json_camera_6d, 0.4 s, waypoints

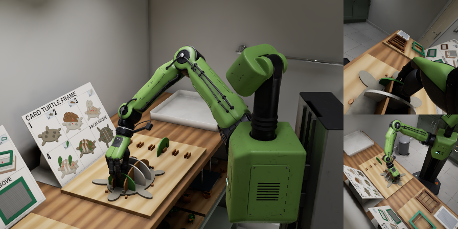R -180 215 1500, 4 93 36, -48 34 -81, 11, tips 15 33 125, 24 58 125, 7 59 125, -10 42 56. Base. Camera 872, 0 -92 -40
{"arm": {"position": [-0.180, 0.215, 1.500], "rotation": [0.875, 0.141, -0.464, -0.483, 0.337, -0.808], "gripper": 0.011, "thumb": [0.015, 0.033, 0.125], "index": [0.024, 0.058, 0.125], "middle": [0.007, 0.059, 0.125], "ring": [-0.010, 0.042, 0.056]}, "base": [0.000, 0.000, 0.000]}

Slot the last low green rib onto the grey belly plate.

{"arm": {"position": [-0.180, 0.212, 1.499], "rotation": [0.874, 0.145, -0.464, -0.484, 0.340, -0.806], "gripper": 0.017, "thumb": [0.015, 0.031, 0.124], "index": [0.024, 0.063, 0.125], "middle": [0.007, 0.062, 0.125], "ring": [-0.010, 0.040, 0.065]}, "base": [0.000, 0.000, -0.001]}
